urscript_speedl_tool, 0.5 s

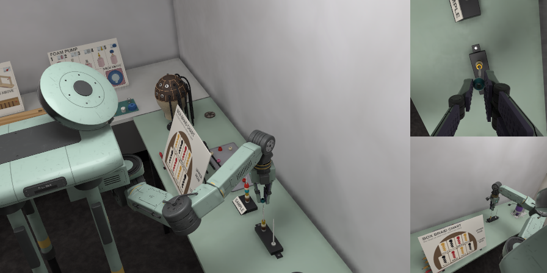R 108 1128 1216, 0 100 0, 99 0 11, 16. Base. Camera 2096, -5 57 82, 100 9 0

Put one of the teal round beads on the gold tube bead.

speedl(in_tool([-0.004, 0.004, 0.040, 0.00, 0.00, 0.00]), a=5)
rq_move(255)
set_base([0.000, 0.000, 0.000])
